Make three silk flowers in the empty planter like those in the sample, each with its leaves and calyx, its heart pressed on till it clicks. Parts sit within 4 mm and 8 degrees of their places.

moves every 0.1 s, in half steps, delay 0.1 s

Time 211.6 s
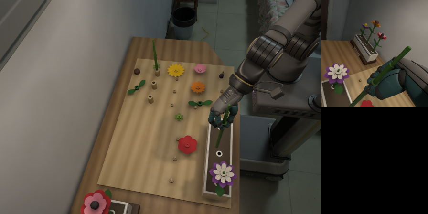C558 R531646320509596474406500467005t514529604i518546605m503549605e603596401

R502526500500500500500
hold
hold
hold
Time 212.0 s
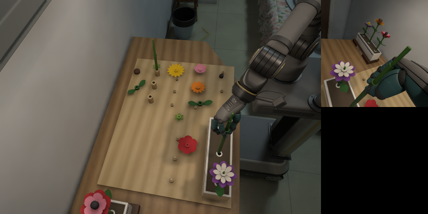C558 R532650319509596474406500466005t513529604i518545605m503548605e603596401

hold
hold
hold
R497498505
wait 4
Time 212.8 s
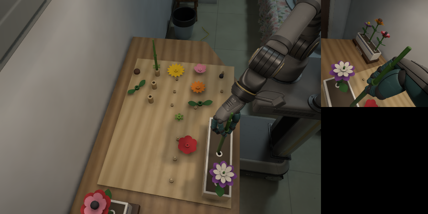C558 R532650319509596474406500466005t513529604i518545605m503548605e603596401

R503508505
R508520508
R513532509
R513540511
R510540508
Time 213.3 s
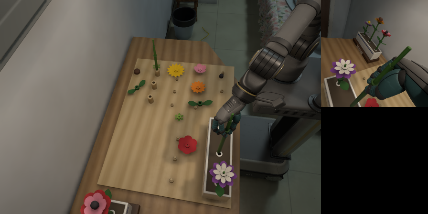C558 R533654320509596474406500466005t513529604i518545605m503548605e604596402

R506536507
R501528504
R499522502
R499514502
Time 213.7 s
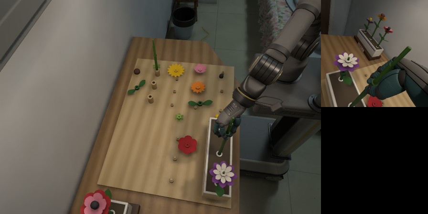C558 R534660320509596474406500466005t513529604i518545605m503548605e604596402

R499508502
hold
hold
hold
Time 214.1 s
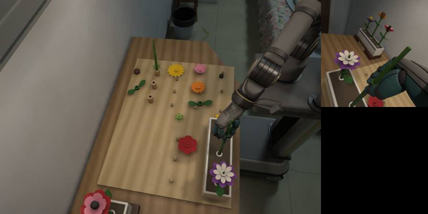C558 R534661320509596474406500466005t513529604i518545605m503548605e603596401

R500510502
R500524502500500502500
R500542502
R500552502
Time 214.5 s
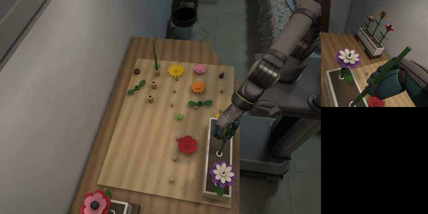C558 R534666320508596475406499466005t513529604i518545605m503548605e603596401

R501548504
R499536504t501503499i500498499m500499499
R499518502t500501500i500499500m500499500
R499508502t500499500i500501500m500501500
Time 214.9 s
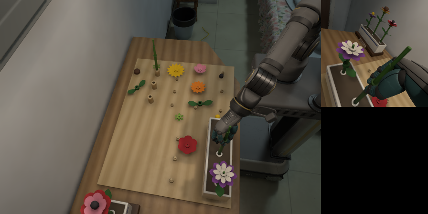C558 R534672320508596475406499466006t513529605i518546606m503549605e601597399

Rt500499500i500501500m500502500
Rt500498500i500502500m500502500
Rt500497500i500503500m500503500
Rt500494500i500507500m500506500
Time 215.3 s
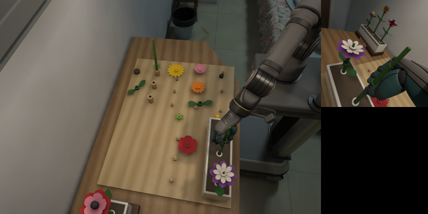C558 R534672321508596475406499466011t513526605i518548606m503551605e601597399

Rt500491500i500512500m500509500
Rt500494500
hold
hold
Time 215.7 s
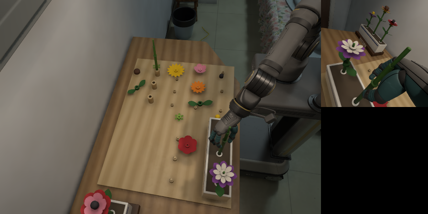C558 R534672321508596475406499466027t513519605i518559606m503559605e601597399

hold
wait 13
R499496502
R498486507
R496470516
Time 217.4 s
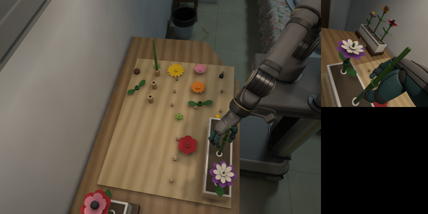C558 R534672321508596475406499466028t513519605i518560606m503560605e601597399

R490444527
R486424536t500499500i500501500m500501500
R484422535
R479432532
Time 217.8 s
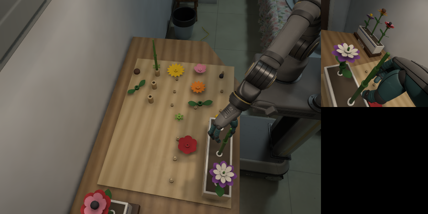C558 R532661325508596474406499467029t513519605i518560606m503560605e605595403

R462438538500502500500
R443438551500504500500
R424434568498506499500
R413434581498506499500
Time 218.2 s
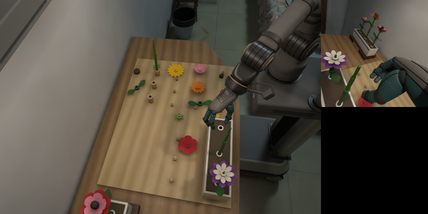C558 R527652331508596474405499468030t513518605i518560606m503561605e605595406

R409434591498506499500
R409436597498506500500
R412436600498508500500
R415440604498508500500
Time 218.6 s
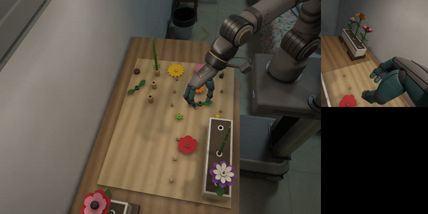C558 R512641346507596473404499471030t513518605i518560606m503561605e601596407

R417442607500508498500
R420446611498508499500
R424448616498510499500e455516501
R429450619498510500500
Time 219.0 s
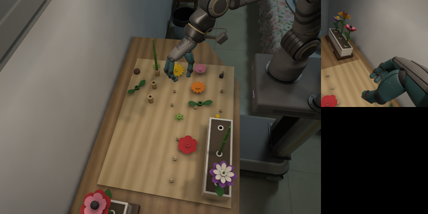C558 R497631366507596471403500476030t513518605i518560606m503561605e594598408

R433454620498510500500
R436460623498510500500
R439468628498510500500
R443474634498510500500
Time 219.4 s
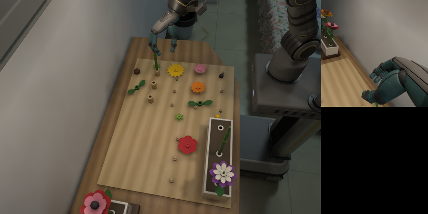C558 R488624384505595470402499481030t513518605i518560606m503561605e585602410

R449484636498508500500
R454496637498508499500
R460514638498508499500
R465532634498510499500
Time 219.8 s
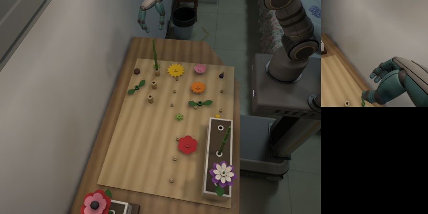C558 R480622406504595469401499486030t513518605i518560606m503561605e574609418

R476558626498510500500
R483580615498510500500
R491602595500508500500
R495616578500508500500
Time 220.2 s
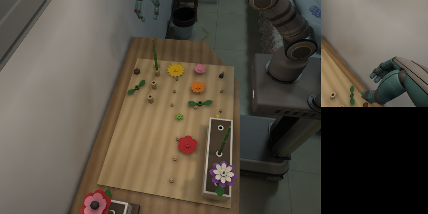C558 R476632427502594467400500491030t513518605i518560606m503561605e572612425

R498630556500508500500
R500634541
R502634526500506500500
R502624516500506500500
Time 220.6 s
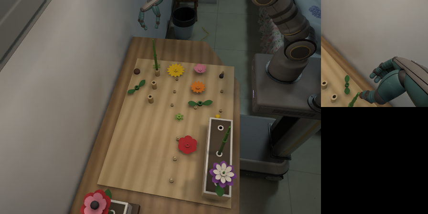C558 R476653437501594467400500495030t513518605i518560606m503561605e574611427

R502600508
R500570502
R500538502500500500500
hold
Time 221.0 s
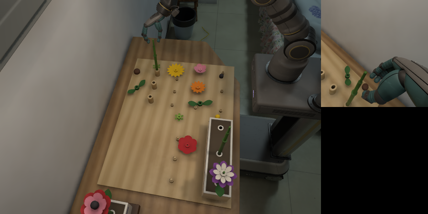C558 R476670438500594466400500498030t513518605i518560606m503561605e573612428

hold
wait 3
R500498498
R501500498
hold
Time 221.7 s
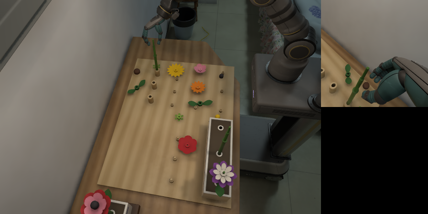C558 R476670438500594466400500497030t513518605i518560606m503561605e573612428

hold
hold
R501510498
R500524494500502500500
R503544487500504498500
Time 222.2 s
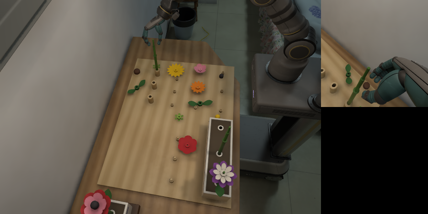C558 R476671437500594466400500497030t513518605i518560606m503561605e573612428

R502560483
R503566479
R501562479500502500500
R502550483
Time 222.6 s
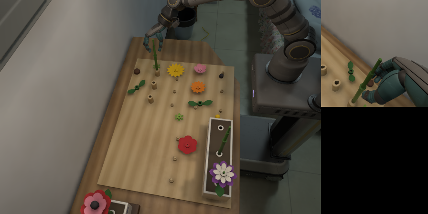C558 R476682434501594466400500499030t513518605i518560606m503561605e572613428

R501536487
R500522494
hold
hold
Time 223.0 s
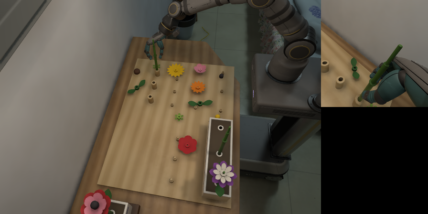C558 R476687432500594466400500500030t513518605i518560606m503561605e571614428

hold
Rt500504500i500496500m500497500
Rt500506500i500494500m500495500
Ri500494500
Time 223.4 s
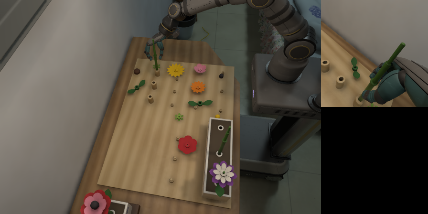C558 R476687432500594466400500500022t513522605i518556606m503557605e571614428

Rt500505500i500494500m500495500
Rt500504500i500494500m500495500
Rt500505500i500494500m500495500
Rt500505500i500493500m500495500
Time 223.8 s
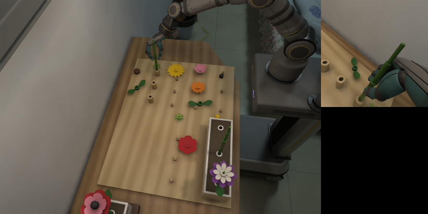C558 R476687432500594466400500500012t513527605i518550606m503552605e571614428

Rt500505500i500493500m500495500
Rt500505500i500493500m500495500
Rt500501500i500498499m500494500
Rt500505498i499495498m501499499
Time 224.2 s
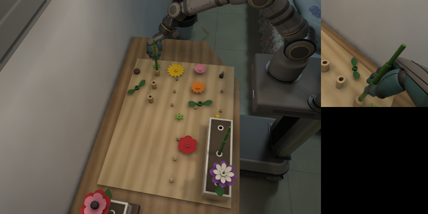C558 R476687432500594466400500500006t513527606i518546606m503547606e571614428

Rm501501499
R500498502
R500490502
R500480502i500498499
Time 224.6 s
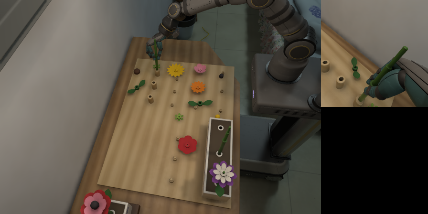C558 R476687432501594466400501500007t512526605i518544606m504548605e571614428

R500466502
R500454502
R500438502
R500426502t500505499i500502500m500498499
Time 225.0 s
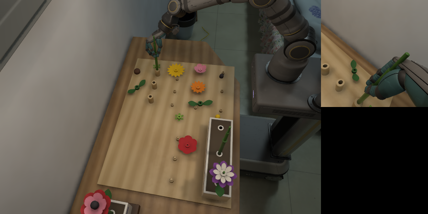C558 R476680432500594466400500500003t513529604i517540605m504548605e572612427

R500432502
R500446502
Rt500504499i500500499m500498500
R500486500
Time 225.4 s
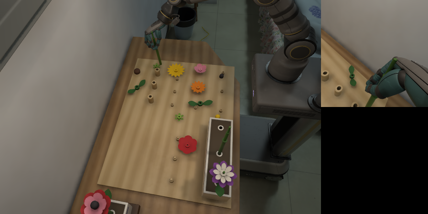C558 R476671432500594466400500500000t513531604i517540605m504546604e574610426

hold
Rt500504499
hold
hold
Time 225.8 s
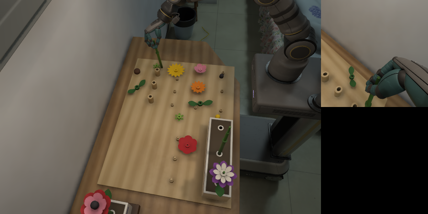C558 R476670432500594466400500500000t512532604i517539605m504546605e574610426

R499502502502500500500
R495504503506500500500
R493504504510500500500
R491504504512500499500
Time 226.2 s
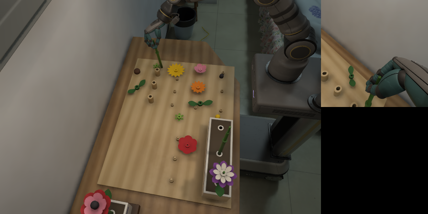C558 R475671433501595470400500500000t512532604i517540605m504546605e574610425

R491504504514500499500
R491506504514500499500
R491506504516500498500
R490506502514498497500
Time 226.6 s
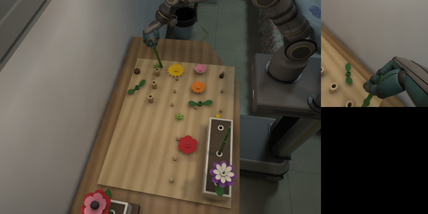C558 R474672433502597478400502500000t512532604i517540605m504546605e573611424

R489506505514498497500
R489506505514500497500
R491506504514500499500
R493506504512500499500t501504499
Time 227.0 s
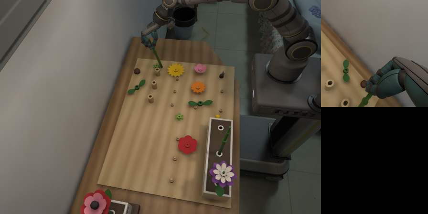C558 R472673434504599485400504499000t512532604i517540605m504546605e571613422

hold
hold
hold
hold
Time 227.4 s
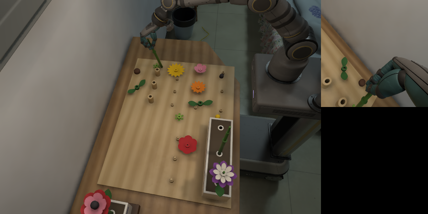C558 R472674435504599488400504499000t512532604i517540605m504546605e570613421

hold
Ri500499500
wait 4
R499500504
R498498509500502498500
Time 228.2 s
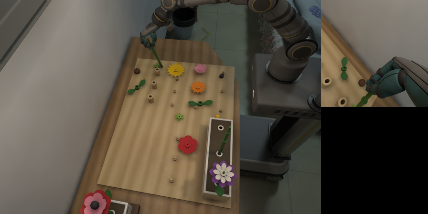C558 R472674435504599488400504499000t512533604i517541605m504546605e570613421

R497498513499502496500
R495498514497502497500
R495500514497500497500
R495500512
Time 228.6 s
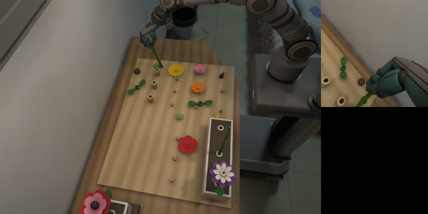C558 R471674436505599487400505500000t512533604i517541605m504546605e569615422

R498498509498500499500
Ri500498499
Rt501501500i500501500m500501500
Rt500497500i500507500m500504500
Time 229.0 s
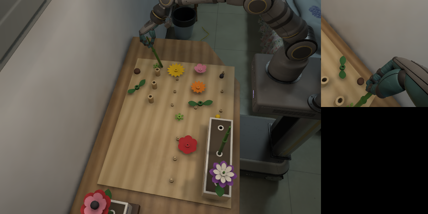C558 R471673438506599485400506500000t512533604i518541605m504546605e568615423

Rt500494500i500511500m500506500
hold
hold
hold
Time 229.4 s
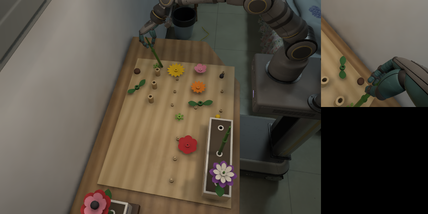C558 R471673438506599485400506500012t512527604i518552605m504552605e568615423

R499500502
R499500504
R500500506
R500500506
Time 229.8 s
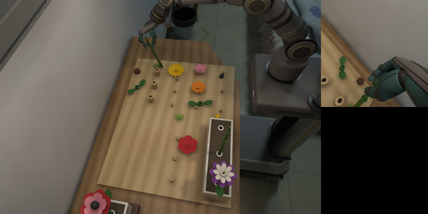C558 R471674438506599485400506500013t512527604i518552605m504552605e568616423

R501498506
hold
hold
hold
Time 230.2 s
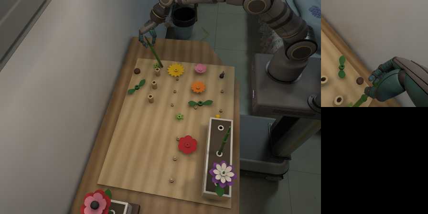C558 R471673439506599485400506500013t512527604i518552605m504552605e568616424

R500500500
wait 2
R501500498501500498500
R505500495
R506500492501502496500
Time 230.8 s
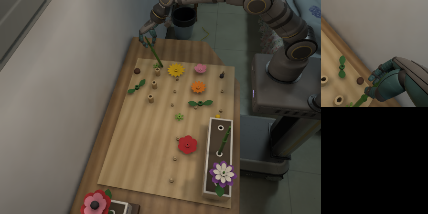C558 R471674438507599486400507500013t512527604i518552605m504552605e568616423

R508498492
R508498490499502496500
R508500490499502496500
R507502494499502494500
